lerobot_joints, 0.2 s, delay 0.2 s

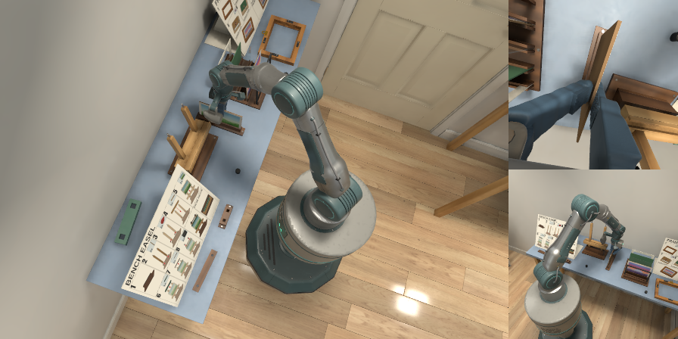R joints 50 35 102 5 44 -31, 397 -407 109, 4 5 -100, 38 92 6, 4. Torso joints 130. Base. Camera 428 329 1525, -10 -33 -94, -99 5 9
{"j1.pos": 49.5, "j2.pos": 34.8, "j3.pos": 102.4, "j4.pos": 5.0, "j5.pos": 43.6, "j6.pos": -30.7, "grip.pos": 4, "t1.pos": 129.7, "forward.pos": 0.0, "left.pos": 0.0, "turn_left.pos": 0.0}

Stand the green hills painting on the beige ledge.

{"j1.pos": 49.5, "j2.pos": 34.1, "j3.pos": 102.2, "j4.pos": 5.0, "j5.pos": 44.5, "j6.pos": -30.7, "grip.pos": 0, "t1.pos": 129.7, "forward.pos": 0.0, "left.pos": 0.0, "turn_left.pos": 0.0}
